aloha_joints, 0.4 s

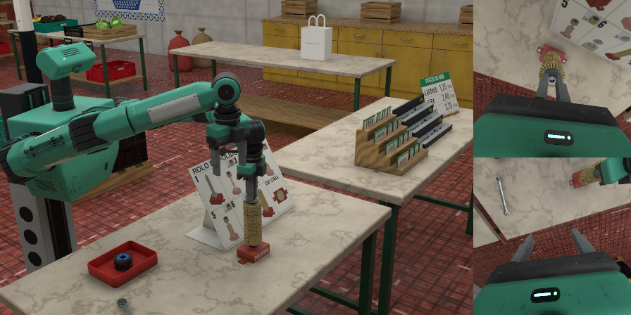R joints 115 15 -100 37 -73 106 -133, 768 -213 401, 0 1 -100, 42 91 1, 79. L joints 100 3 -97 49 -78 92 -138, 744 1 214, 0 0 -100, 7 100 0, 16. Torso joints 581. Base. Camera 1284 -1366 919, -37 86 -36, 92 38 -3
[1.749, 0.054, -1.692, 0.856, -1.367, 1.600, -2.413, 0.14, 2.000, 0.257, -1.741, 0.647, -1.269, 1.857, -2.314, 0.72, 0.581, 0.000, 0.000, 0.000]

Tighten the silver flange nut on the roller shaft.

[1.755, 0.049, -1.702, 0.850, -1.360, 1.604, -2.177, 0.26, 1.999, 0.256, -1.741, 0.645, -1.270, 1.857, -2.315, 0.72, 0.581, 0.000, 0.000, 0.000]
